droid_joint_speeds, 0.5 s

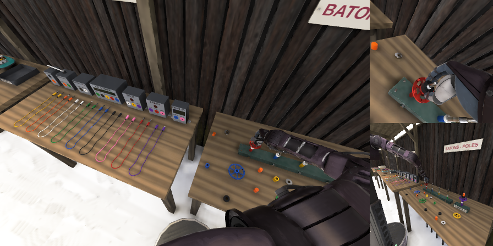R joints -5 68 -28 80 -154 32 -109, 379 -514 136, 1 1 -100, 81 -59 0, 19, tips 7 23 104, 21 54 105, 6 55 105, -8 36 47, -19 35 43. Torso joints 942. Base. Camera 121 -29 806, 58 -20 -79, -33 -95 0

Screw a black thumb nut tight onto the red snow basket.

[0.08, -0.19, 0.14, 0.06, -0.17, 0.63, 0.47, 0.95, 0.007, 0.001, -0.001, -0.002, -0.003, -0.002, 0.001, -0.003, -0.003, 0.000, 0.000, 0.000, 0.000, 0.000, 0.000, 0.000, 0.000, 0.000, 0.000]
